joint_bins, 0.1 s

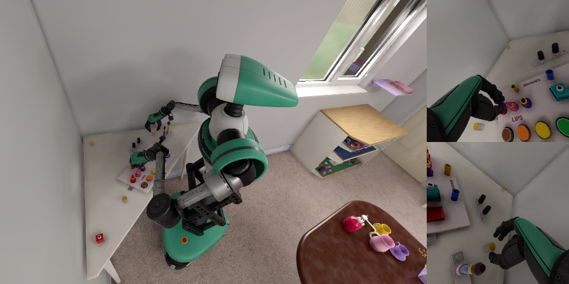R joints -33 30 27 109 56 -51 -28, 320 -430 61, 2 1 -100, 99 17 3, 35, tips 15 22 124, 24 72 125, 6 71 125, -10 40 66, -21 39 60. L joints 59 18 -97 105 15 -74 83, 383 -89 114, 5 -2 -100, -95 29 -6, 4, tips 15 -36 124, 24 -54 126, 6 -57 126, -10 -41 60, -22 -41 55. Torso joints 354. Base. Camera 292 571 1019, -28 -66 -70, -96 16 23

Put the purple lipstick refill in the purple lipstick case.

128 128 128 128 128 128 128 92 128 128 128 128 128 128 128 128 128 128 128 128 128 128 128 124 119 128 118 125 125 134 0 128 128 128 128 128 128 128 128 128 128 128 128 128 128 128 128 128 128 128
